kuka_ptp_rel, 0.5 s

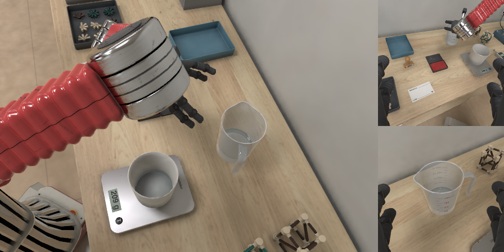R joints -48 138 28 117 -117 98 53, 480 -482 213, 20 -86 -47, -97 -23 0, 126, tips 19 -73 147, 18 73 147, -18 73 147, -18 -73 147. L joints 65 33 -24 122 -88 80 -80, 436 39 420, 24 -87 -44, -94 -32 12, 126, tips 18 74 147, 18 -74 147, -18 -74 147, -18 74 147. Torso joints 502. Camera 35 -618 830, 49 17 -85, 45 -89 8

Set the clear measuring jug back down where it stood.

END
